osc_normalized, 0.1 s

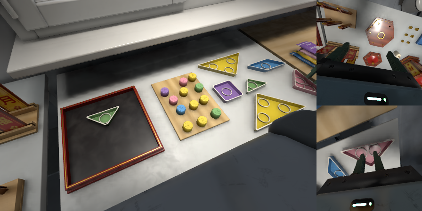R 355 -771 49, -1 0 -100, -99 11 1, 24. L 405 561 308, 0 0 -100, 0 100 0, 110. Base. Head -23 55. Camera 212 -28 455, 53 -22 -82, -39 -92 0

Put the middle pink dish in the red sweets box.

[0.017, 0.010, -0.012, 0.000, 0.000, 0.000, 0.55, 0.000, 0.000, 0.000, 0.000, 0.000, 0.000, -1.00, 0.000, 0.000, 0.000, 0.000, 0.000]
